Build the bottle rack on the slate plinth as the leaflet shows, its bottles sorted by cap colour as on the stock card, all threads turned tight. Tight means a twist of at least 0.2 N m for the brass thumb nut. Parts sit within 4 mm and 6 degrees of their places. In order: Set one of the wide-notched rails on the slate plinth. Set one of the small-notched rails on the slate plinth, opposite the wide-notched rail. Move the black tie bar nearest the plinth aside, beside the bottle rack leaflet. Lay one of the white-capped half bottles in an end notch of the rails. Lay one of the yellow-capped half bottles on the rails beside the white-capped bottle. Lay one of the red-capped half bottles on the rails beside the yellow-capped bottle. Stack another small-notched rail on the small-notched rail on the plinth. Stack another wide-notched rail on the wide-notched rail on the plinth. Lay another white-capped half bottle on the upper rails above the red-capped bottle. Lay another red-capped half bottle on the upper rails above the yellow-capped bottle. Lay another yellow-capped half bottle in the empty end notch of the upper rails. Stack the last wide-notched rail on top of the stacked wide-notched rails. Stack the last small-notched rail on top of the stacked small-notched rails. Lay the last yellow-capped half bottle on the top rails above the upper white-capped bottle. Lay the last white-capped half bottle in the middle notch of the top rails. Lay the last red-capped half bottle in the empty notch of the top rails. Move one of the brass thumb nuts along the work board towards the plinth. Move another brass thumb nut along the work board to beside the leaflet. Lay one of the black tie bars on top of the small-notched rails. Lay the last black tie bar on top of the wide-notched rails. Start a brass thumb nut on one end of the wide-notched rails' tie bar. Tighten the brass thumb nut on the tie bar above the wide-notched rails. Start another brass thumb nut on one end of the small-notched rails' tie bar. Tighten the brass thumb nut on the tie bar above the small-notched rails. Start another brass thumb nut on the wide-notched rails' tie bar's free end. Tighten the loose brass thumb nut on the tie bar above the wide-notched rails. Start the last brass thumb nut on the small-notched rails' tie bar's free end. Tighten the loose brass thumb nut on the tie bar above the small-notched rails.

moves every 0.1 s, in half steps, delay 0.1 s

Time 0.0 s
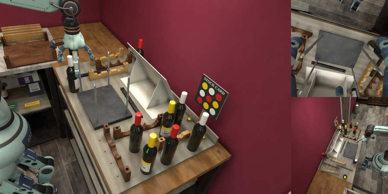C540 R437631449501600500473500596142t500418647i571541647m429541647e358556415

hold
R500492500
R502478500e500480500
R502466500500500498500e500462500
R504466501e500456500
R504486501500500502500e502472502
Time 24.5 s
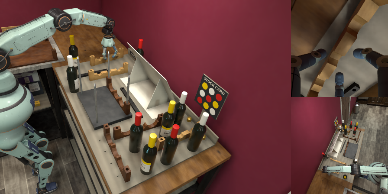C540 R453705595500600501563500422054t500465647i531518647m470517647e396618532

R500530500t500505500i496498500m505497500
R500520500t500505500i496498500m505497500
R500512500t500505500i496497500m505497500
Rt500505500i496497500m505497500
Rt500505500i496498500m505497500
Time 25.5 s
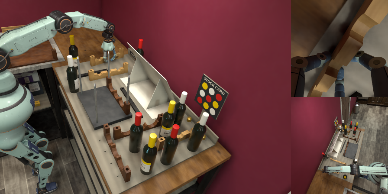C540 R452710595500600501563500422031t500474647i520512647m482511647e397621533

Ri496497500
Ri496497500
Ri495497500
hold
Ri495497499
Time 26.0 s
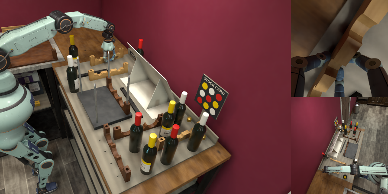C540 R452710595500600501563500422027t500473647i514509647m482510646e397621533

Ri495496499
Rt500507498i493495496m506497498
Rt500520492i478486485m522488488
Rt500531483i468480471m533481475
Rt500534480i470478469m529481474
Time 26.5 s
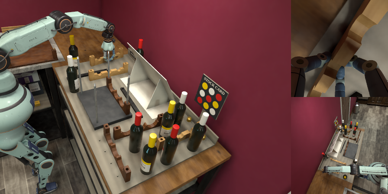C540 R452710595500600501563500422013t500475647i504508643m493507642e397621533

Rt500535479i474478473m527481475
Rt500534480i474478472m524481477
hold
hold
R500474500
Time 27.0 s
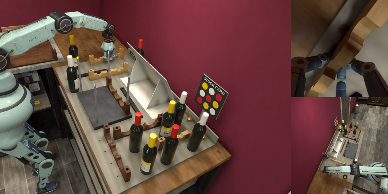C540 R452710595500600500563500422012t500476646i501508642m495508641e397621533

R501448496
R500430476495498503500
R499428449490494508500
R498432429488488512500
R497438414489480514500
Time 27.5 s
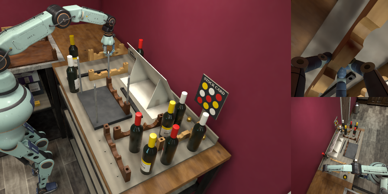C540 R452692583495600494568499427012t500476646i501508642m495508641e397609528

R496442408493474515500
R494442408495470515500
R491442405499466516500
R491444405501464514500
R490446407506464513500
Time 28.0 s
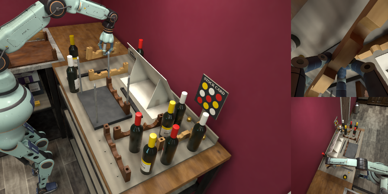C540 R450677558485598490586508450012t500476646i501508642m495508641e396590514

R488446406508464514500
R489446405508462512500
R489448405509462508500
R489446403511462506500
R489446403511462506500
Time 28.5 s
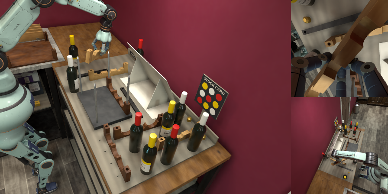C540 R448664535480598492596518480012t500476646i501508642m495508641e389573498

R491448403511460504500
R491450403512460500500
R493450401513460498500
R495450402511462496500
R497452400511464494500
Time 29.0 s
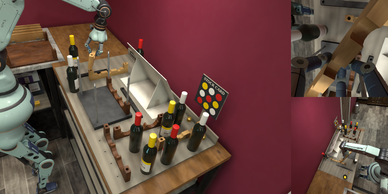C540 R446651508483598497597518518012t500476646i501508642m495508641e379561483

R497452400510464492500
R499452400508466491500
R499454402506468491500
R499456402504472489500
R499456400502476488500
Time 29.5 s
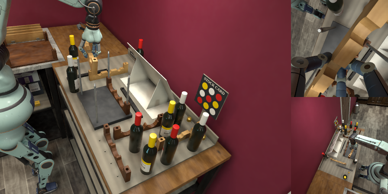C540 R446638481492600501588507547012t500476646i501508642m495508641e367555472

R497460404497484491500
R497468412495490493500
R498492441495496495500
R498512467
R500514488
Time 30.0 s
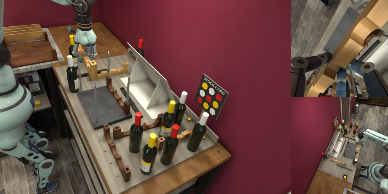C540 R445634462498600499584502555012t500476646i501508642m495508641e362553469

hold
hold
hold
R498514502498498502500
R498528502498496502500
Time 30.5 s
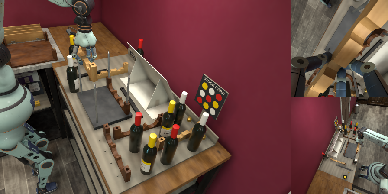C540 R445637462497600497583504555012t500476646i501508642m495508641e362553469

R500526502
R500516500
R500510500
R500510500
R500512500
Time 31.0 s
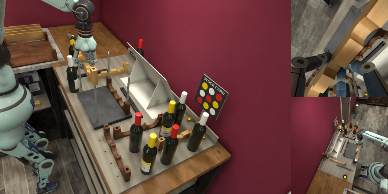C540 R445641462497600497583504556012t500476646i501508642m495508641e364553469

R500516500
R500530500
R500548500
R500568500
R500584500
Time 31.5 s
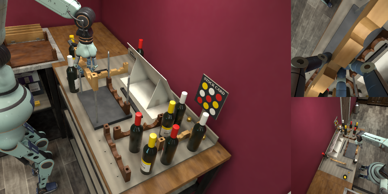C540 R445654462497600497583504556012t500476646i501508642m495508641e367555469

R500594500
R500598500
R500598500500500500500
R500598502
R500598502
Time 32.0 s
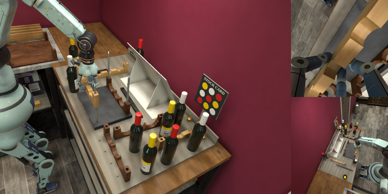C540 R445681462496600497583504556012t500476646i501508642m495508641e380560468

R500598500
R500590500
R498578500
R498558500
R500542500
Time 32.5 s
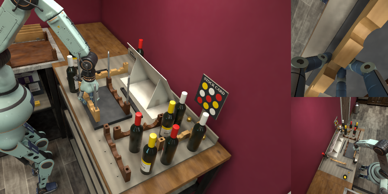C540 R445702462497600497583504556012t500476646i501508642m495508641e394570468

R500520500
hold
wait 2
Rt500526487i479483480m519485483
R500498500t500509496i492493494m507494495
R500496500t500499500i501500500m499500500
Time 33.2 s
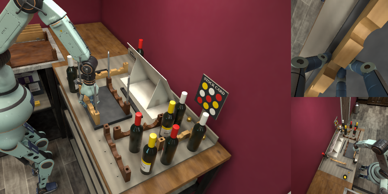C540 R445704462497600497583504556012t500476646i501508643m494508642e395571468

R500496500t500497500i503501500m498501500
R500494500t500496500i504502500m496503500
R500490500t500484500i523510502m481509503
R502476500t500478500i529513503m474512504
R504460501t500487500i526510503m477510504
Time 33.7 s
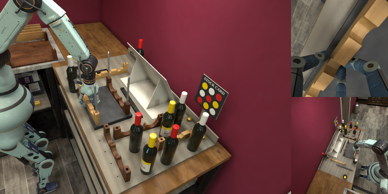C540 R445702462497600497583504556037t500463647i515514645m482514644e394570468

R511442504500500498500t500498500i516505501
R527436511m493502501
R556450526500500498500
R584474539i502500500
R597488546502504502500
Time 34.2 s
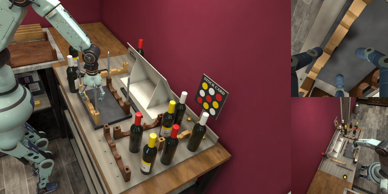C540 R454688466498600497583503556069t500456647i536522646m463521647e392568470

R599494548501506506500
R597500550499508506500
R596504552499508504500
R596506552500508502500
R594508551500508498500
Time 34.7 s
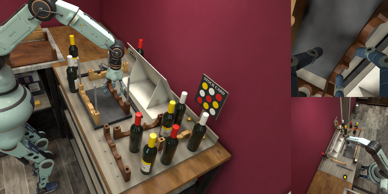C540 R480687480493600497586508551070t500457647i537521646m463521647e409587476

R591512551502508490500
R581516549504506487500
R551528531504502489500
R524538514501500492500
R508526503
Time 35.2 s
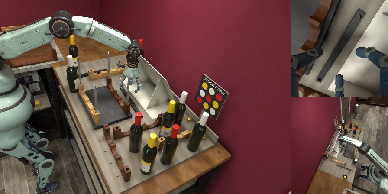C540 R499693491499600499589502546070t500457647i537521646m463521647e418603480

R502508500
R500500500
hold
R500504500t500505500i496498500m505497500
R500518500
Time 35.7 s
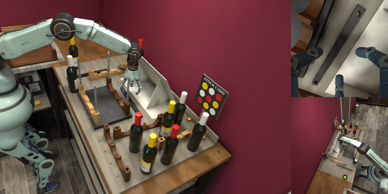C540 R500696491500600499589500546068t500458647i536521646m464521647e419603480

R500536500502500498500t500506500i496498500m505497500
R500546500t500506500i496498500m505497500
R500546500t500506500i496498500m505497500
R500542502t500506500i496497500m505497500
R500538502t500506500i496497500m505497500
